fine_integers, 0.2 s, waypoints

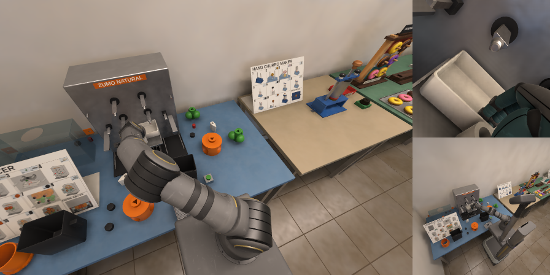R 591 244 166, 8 -5 -100, 99 -7 8, 25, tips 11 20 104, 17 56 105, 3 58 105. Base. Camera 12 133 783, 60 -23 -77, -36 -93 0
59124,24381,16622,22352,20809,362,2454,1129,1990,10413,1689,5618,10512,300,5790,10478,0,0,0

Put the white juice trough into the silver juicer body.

59382,24497,16022,22303,20737,325,1061,1529,4090,9813,1678,4211,10087,363,5181,10292,12,-57,3
